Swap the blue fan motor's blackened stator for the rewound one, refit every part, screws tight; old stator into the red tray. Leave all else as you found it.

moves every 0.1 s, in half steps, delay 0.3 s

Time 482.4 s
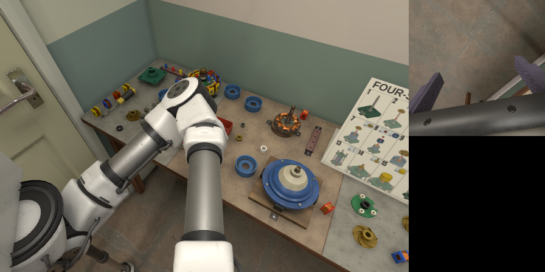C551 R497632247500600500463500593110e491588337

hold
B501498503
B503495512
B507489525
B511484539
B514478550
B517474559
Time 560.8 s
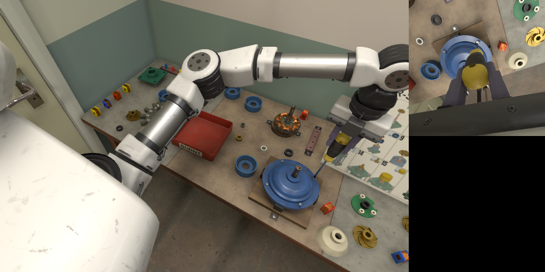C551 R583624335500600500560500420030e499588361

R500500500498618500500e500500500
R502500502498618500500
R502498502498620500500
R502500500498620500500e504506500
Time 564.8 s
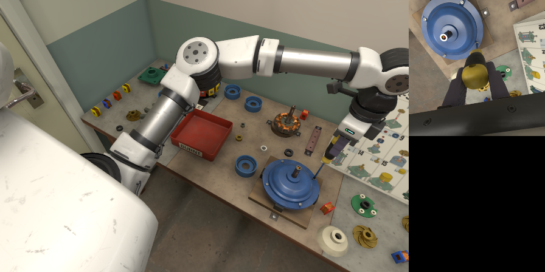C551 R583626335501600500571500570030e496578358

hold
R500500500
R500494500500506502500
R500490500500546502500
R498492498500592500500
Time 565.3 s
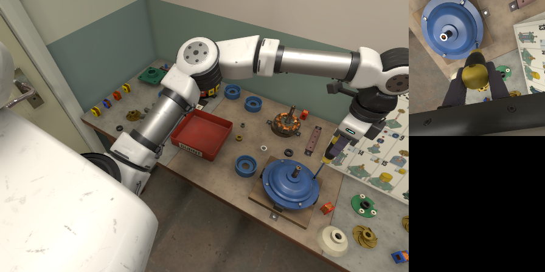C551 R583625335500600500571500570030e496578358

R498498500498614500500
R498500502498618500500
R500500502498620500500
R498500500498620500500
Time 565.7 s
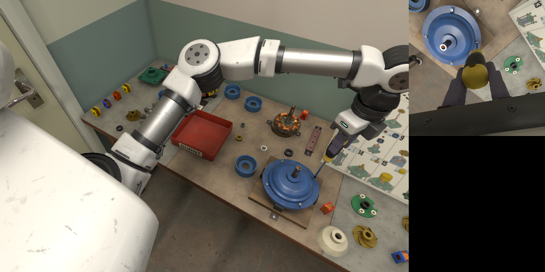C551 R583624335500600500597500525030e497581359

R498500500498620500500
R498500502498618500500e505528508
R500500502498618500500
R502502502498620500500
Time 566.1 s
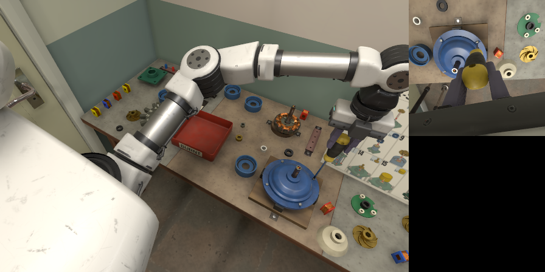C551 R583624335500600500582500443030e498585360

R502500502498620500500
R500500502498620500500
R500500502498620500500e502504500
R502500502498620500500e498494498
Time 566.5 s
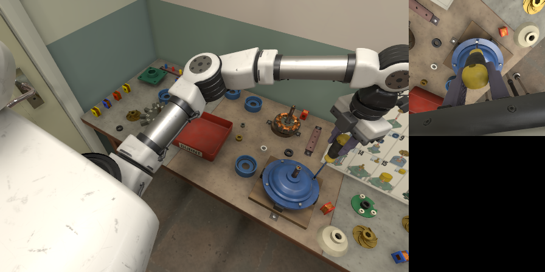C551 R583624335500600500500500400030e499590361

R502498500498620500500
R502500500498620500500
R502500500498618500500e502502500
R502500500498618500500e498490498
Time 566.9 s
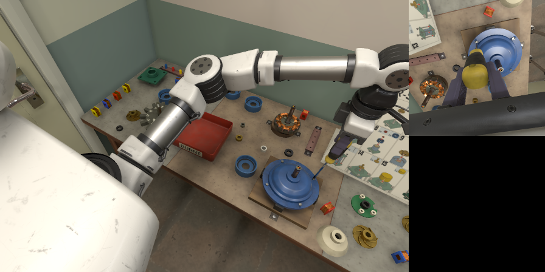C551 R583624336499600500424499435030e500590361

R502498498498620500500
R502500498498620500500
R502502498498620500500e500502500
R500504498498612500500e494490500
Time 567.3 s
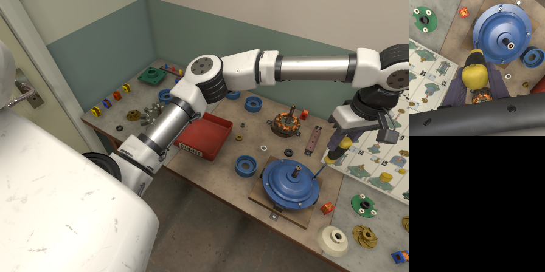C551 R584624336500600500400500503030e500590361

R500508500500572500500
R500514500500520500500
R500512500500458500500
R500508502502410500500
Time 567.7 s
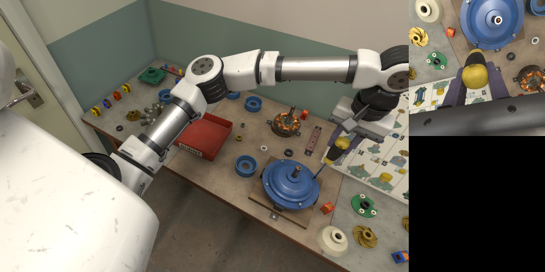C551 R584625335500600500429500570030e500590361

R500508502502384500500
R498508504502378500500
R498508504500378500500
R498508502500378500500e498492500
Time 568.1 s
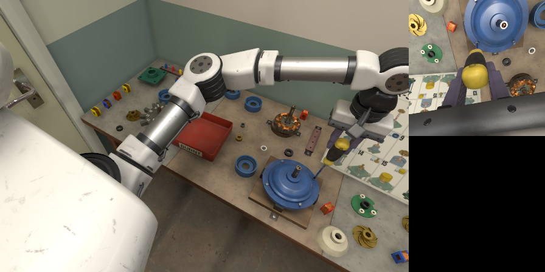C551 R584625335500600500401500515030e499588361

R498508500502378502500e498492498
R498508500502378502500
R498508500502378502500
R498508500502378502500
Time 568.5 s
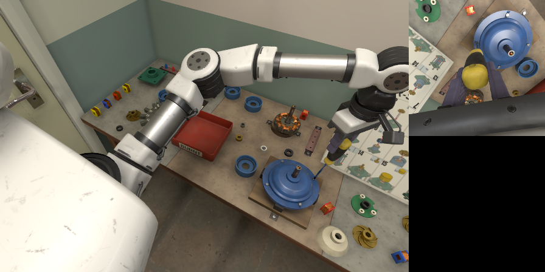C551 R583625336500600500424500435030e498585361

R498508500502378502500
R498508500502378502500e500496498
R498508498502378502500e500502500
R498508498502378502500e500500500
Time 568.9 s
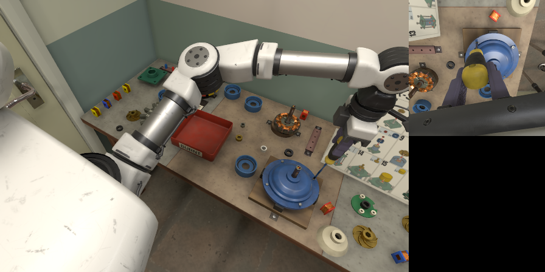C551 R583625335500600500488500401030e497581359

R498508498502378502500e500506502
R500508498500378502500
R500508500500378502500e500498498
R500508498500378502500e502500498
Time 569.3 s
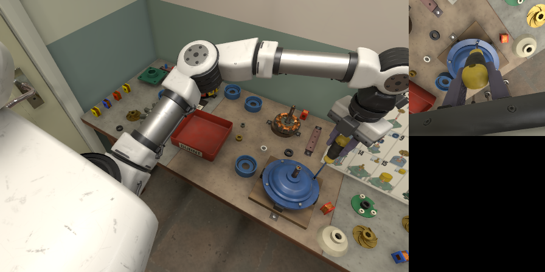C551 R583625335500600500575500434030e496581359

R502508498502378502500e504512502
R502508498502378502500e504502498
R502506500500378502500e498488494
R502506500500386500500
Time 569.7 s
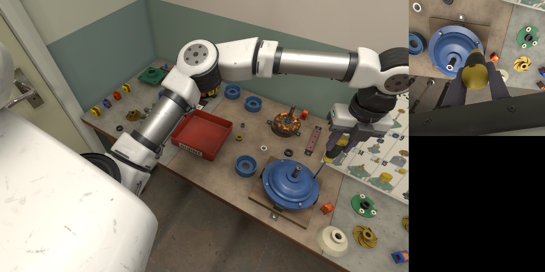C551 R583625335500600500600500503030e497581359

R502506500500426500500
hold
R500506500500492502500
hold
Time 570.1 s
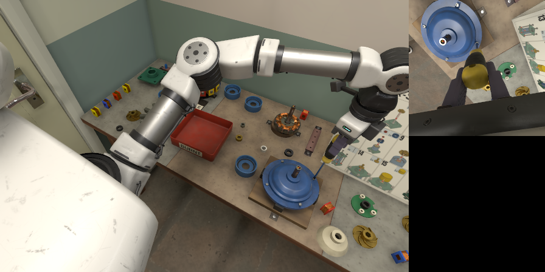C551 R583625335500600500573500568030e496578358

hold
R500500500500500500500
R500494500500508500500
R500492500500546500500
R500492500498590500500
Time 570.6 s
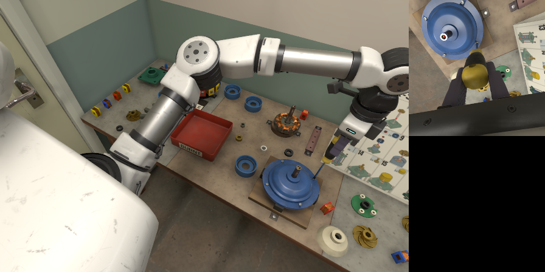C551 R583625335500600500571500570030e496577357

R498498500498614502500
R498500500498618500500
R498500500498620500500
R498500502500620500500
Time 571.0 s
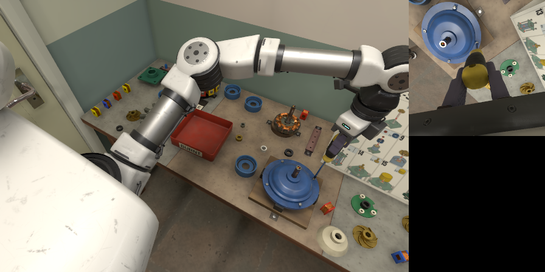C551 R583624335500600500597500525030e497580358

R498500502500620500500
R500500500498620500500
R500500502498620500500
R500500502498618500500
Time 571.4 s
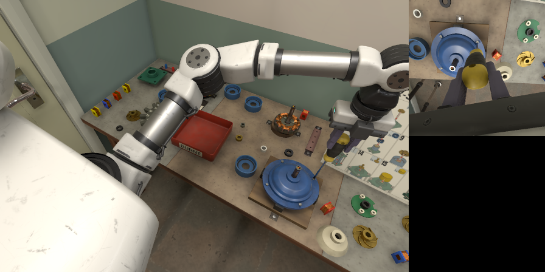C551 R583624335500600500582500443030e498584360

R500500502498618500500
R500500500498620500500
R502500500498620500500e510524503
R502500500498620500500e504508500
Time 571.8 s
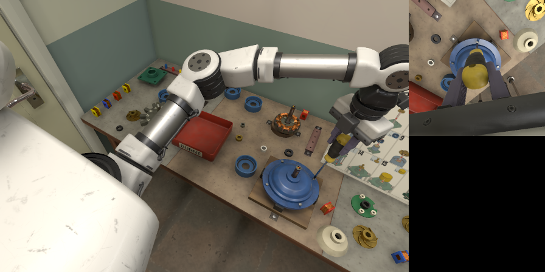C551 R583624335500600500511500401030e499588361

R502500502498620500500e500494498
R502500502500620500500
R502500500500618500500
R502500500498620500500e502500498
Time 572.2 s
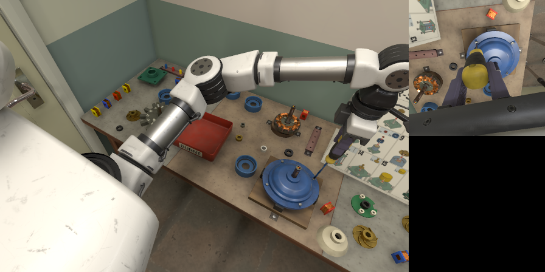C551 R583624335500600500440500420030e500590361

R502500500498620502500e500492496
R502500500498620500500
R502500498498620500500
R500504498498612500500e502504500
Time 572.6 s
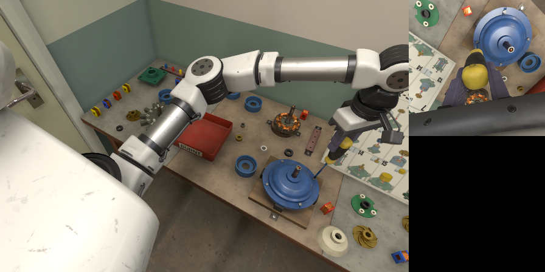C551 R584624336500600500400500504030e500590361

R500508498500572500500e496492500
R500514500500520500500e496488500
R500510502500458500500e494486500
R498508502500408500500
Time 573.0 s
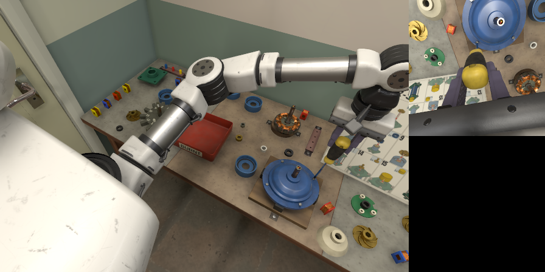C551 R584625335500600500428500569030e500591361

R498508502502384500500
R498508502502378502500
R500508502502378502500e500496498
R498508502502378502500
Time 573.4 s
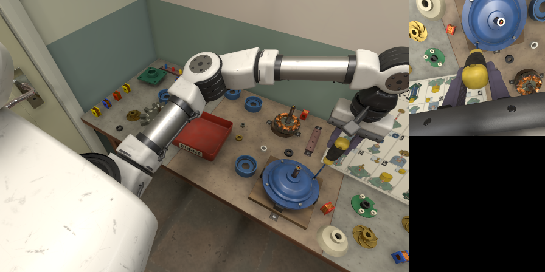C551 R584625335500600500407500536030e499587361

R498508500502378500500
R498508500502378500500
R498508500502378502500
R498508500500378502500
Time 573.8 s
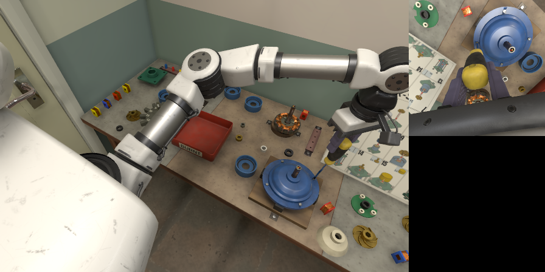C551 R583625336500600500417500444030e498584360

R498508500500378500500e496494500
R498508498502378500500e500502502
R500508498502378502500e500498498
R500508498500378502500e502506502
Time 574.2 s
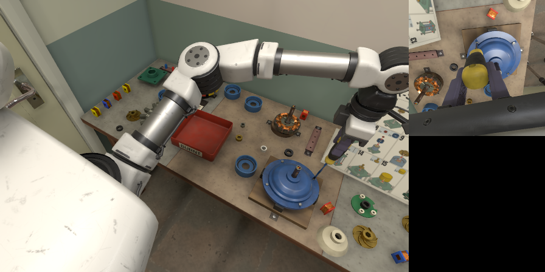C551 R583625335500600500478500403030e496581359

R500508498500378500500e500502502
R500508498500378500500e500500500
R500508498502378500500e500498498
R502508498502378502500e506510500
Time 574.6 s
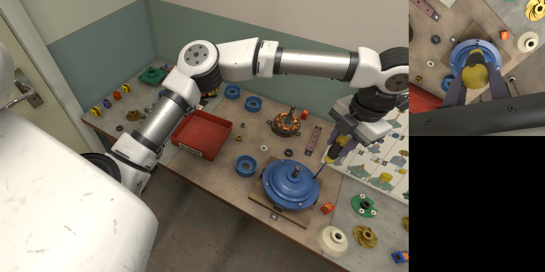C551 R583625335500600500567500426030e497581359

R502508500500378502500e504504500
R502508500500378500500e502506502
R502508500502378500500e502506502
R502508500502386500500
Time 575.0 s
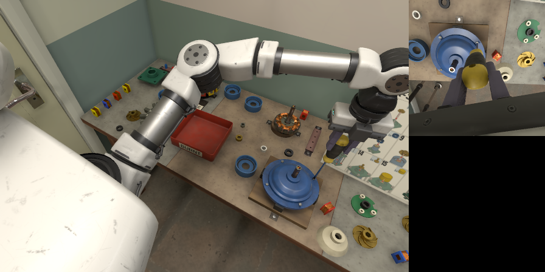C551 R583625335500600500600500492030e497581359

R502508500500426500500
R500508500500468500500
hold
hold
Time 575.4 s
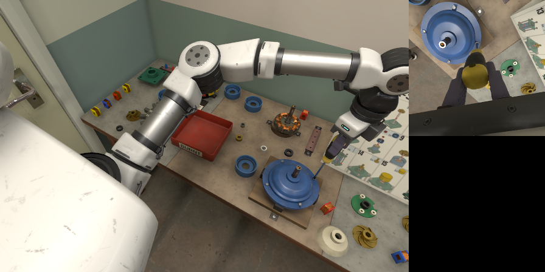C551 R583625335500600500575500566030e497580358

R500500500
R500494500500508502500
R500490500498546502500
R498492500498590500500
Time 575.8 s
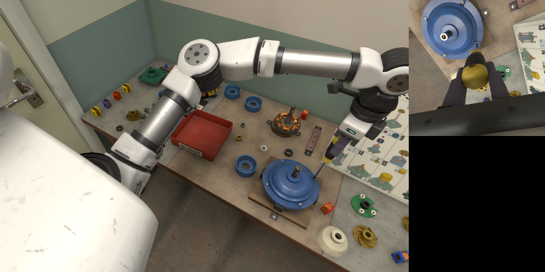C551 R583625335500600500571500570030e497579358

R498498500498614500500
R498500502500620500500
R498500500498620500500
R498500500498620500500
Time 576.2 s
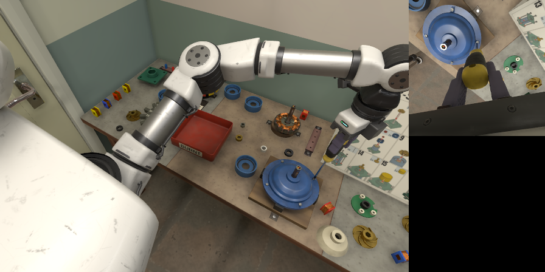C551 R583624335499600500599501514030e497582359

R500502502498618500500
R500500502498618500500
R500500502498620500500
R500500502498620500500e506524504
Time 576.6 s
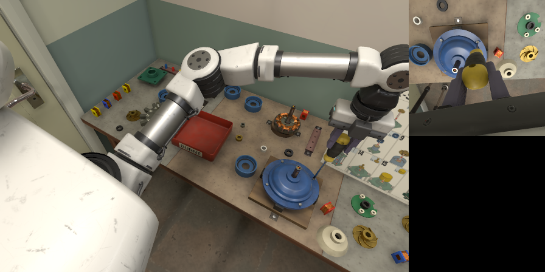C551 R583624335500600500582500443030e498586361

R500500502498620500500
R500500502498620500500
R502498502498620500500e498494498
R502500502498618500500
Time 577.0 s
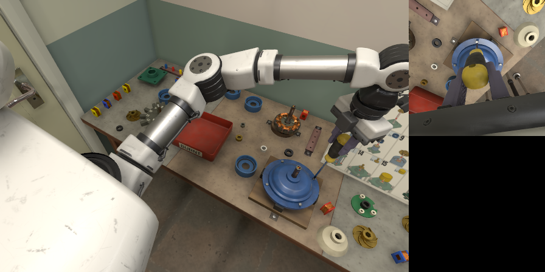C551 R583624335500600500511500401030e500591361

R502500502498618500500
R502500500498620500500e504506500
R502500500498620500500e498490498
R502500498498620500500
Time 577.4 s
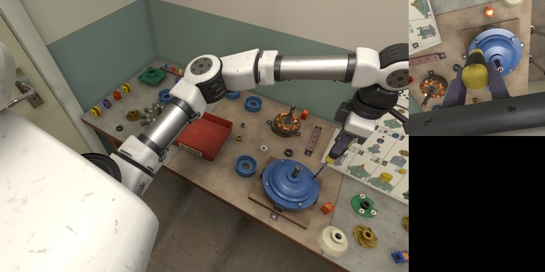C551 R583624336500600500425500434030e500591361

R502500500498620500500
R502500498498620500500e506506498
R502500498498620500500e496490498
R500502498500612500500
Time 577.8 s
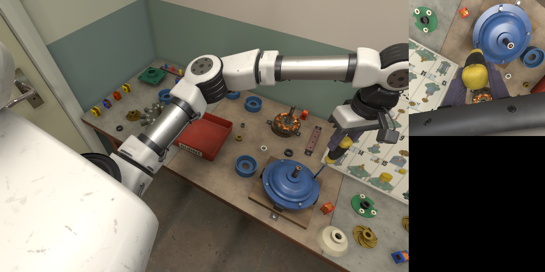C551 R584624336500600500400500504030e500591361

R500508500500572500500
R500516500500520500500
R500512500500458500500
R498508502502410500500
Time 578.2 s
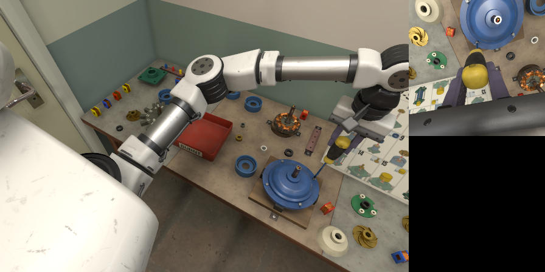C551 R584625335500600500428499569030e500591361

R500508502502384500500
R500508504500378500500
R498508502500378500500
R498508502502378500500
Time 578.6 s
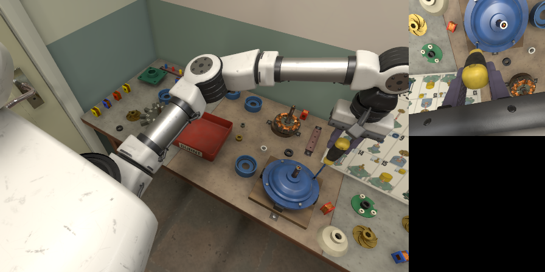C551 R584625335500600500403500526030e499589361

R498508500502378502500
R498508500502378502500e496492498
R498508500502378502500
R498508500500378502500
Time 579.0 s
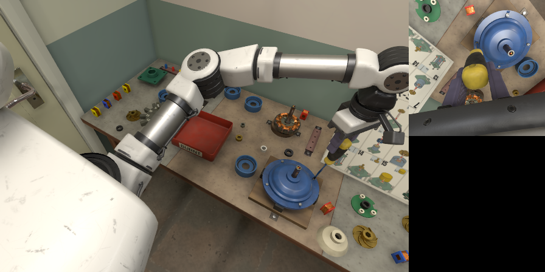C551 R583625336500600500417500444030e498585360

R498508500500378500500
R498508498502378500500
R500508498502378502500e500496498
R500508498502378502500e502502500
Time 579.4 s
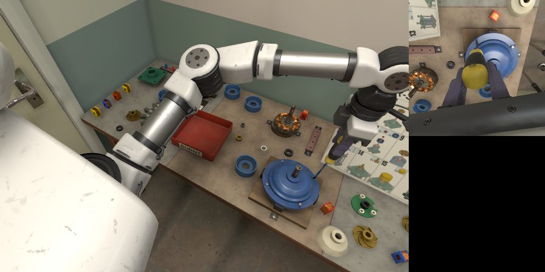C551 R583625335501600500488500401030e497582360

R500508500500378502500e500496498
R500508498500378500500e500504502
R500508498502378500500e500502500
R502508498502378502500e502502498
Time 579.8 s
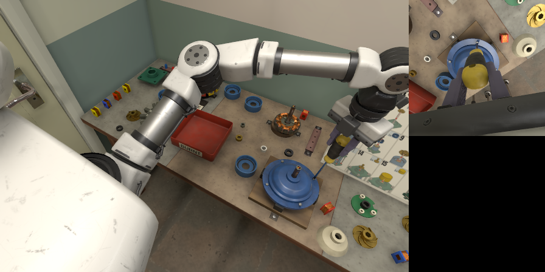C551 R583625335500600500567500426030e496580359

R502508500500378502500e502504500
R502508500500378500500e504512504
R502508500500378500500
R502508500500386500500
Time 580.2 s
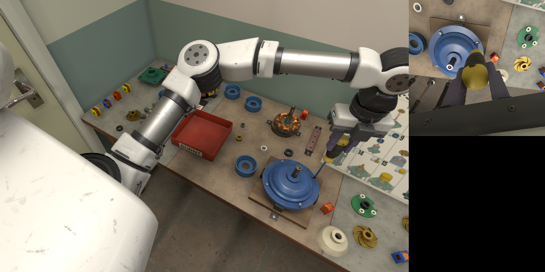C551 R583625335500600500600500502030e497580359

R502508500500426502500
R502508500500468502500
hold
R500508500500498500500
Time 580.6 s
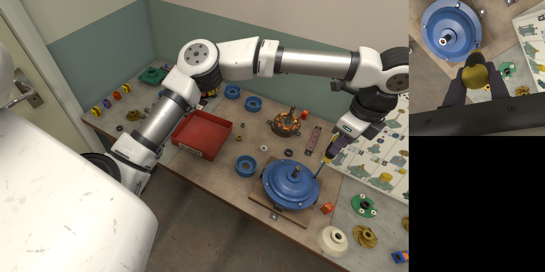C551 R583625335500600500573500568030e497579358

hold
hold
R500500500
R500494500500508500500
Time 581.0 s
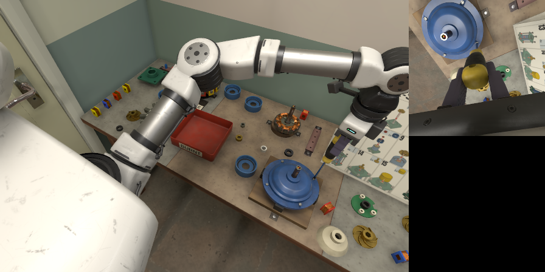C551 R583625335500600500571500571030e497579358

R498490500500546500500
R498492500498590500500
R498498500498614500500
R498500500498620502500
R498500500500620500500
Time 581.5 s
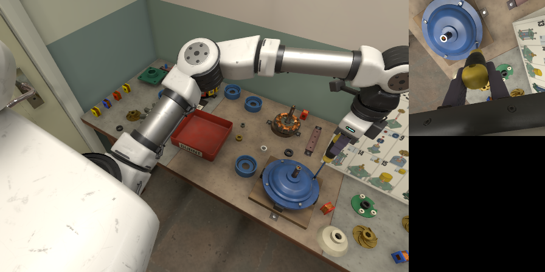C551 R583624335500600500590500545030e497580358

R498500502498618500500
R500500502498618500500
R500500502498620500500
R500500502498620500500
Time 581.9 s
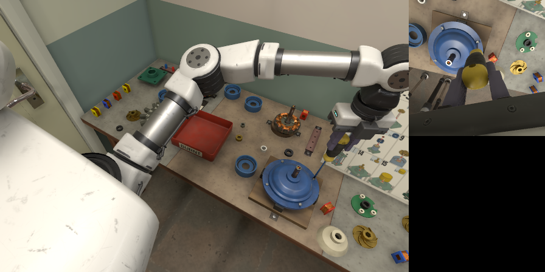C551 R583624335500600500596500472030e498584360

R500500502498620500500
R500500502498620500500
R502500502498620500500
R502500502498620500500
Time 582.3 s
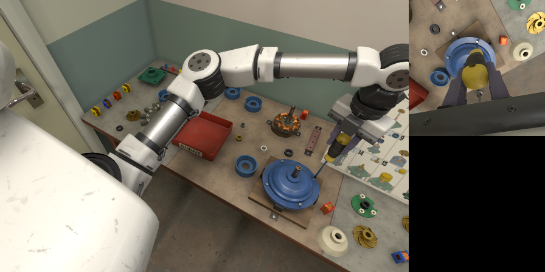C551 R583624335500600500532500405030e499588361

R502500500498620500500e500498498
R502500500498618500500
R502500502500618500500
R502500500498620500500e502504500
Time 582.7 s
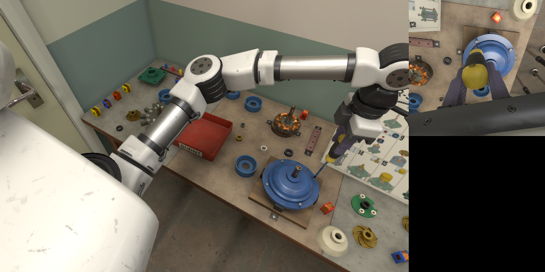C551 R583624336500600500458499409030e500590361

R502500500498620500500e500492498
R502500498498620500500
R502500498498620500500
R502502498498620500500e500502500
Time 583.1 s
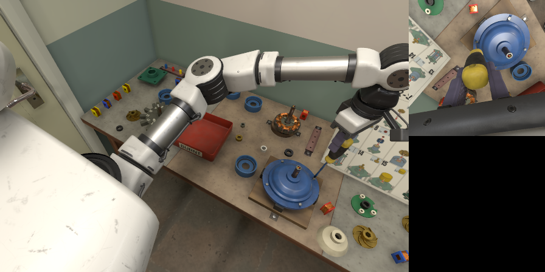C551 R584624336499600500404499472030e500590361

R500502498498612500500e494490500
R498508498500572500500
R500514500500522500500
R500512502500462500500
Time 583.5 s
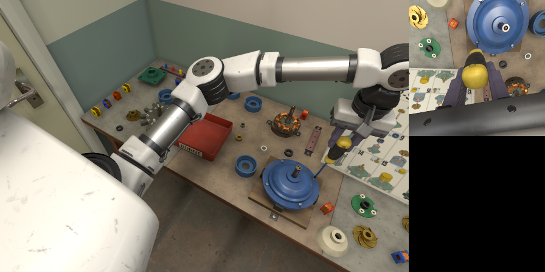C551 R584624335500600500416500554030e500590361

R500508502500416500500
R500508502502392500500
R500508502502388502500
R498508504502388500500
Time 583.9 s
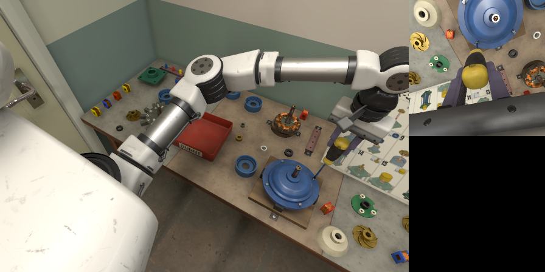C551 R584625335500600500412500548030e499589361

R498508504500388500500
R498508502502388500500e496494500
R498508500502396502500e498494498
R500508500502432502500
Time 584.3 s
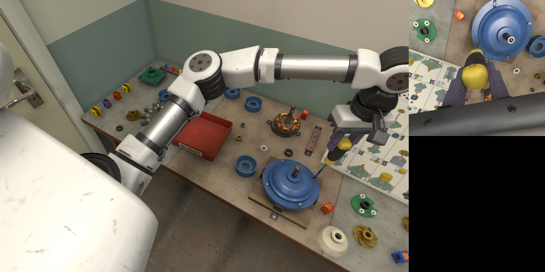C551 R583625336501600500404500472030e498586361

R500508502500470502500
hold
hold
R500504502
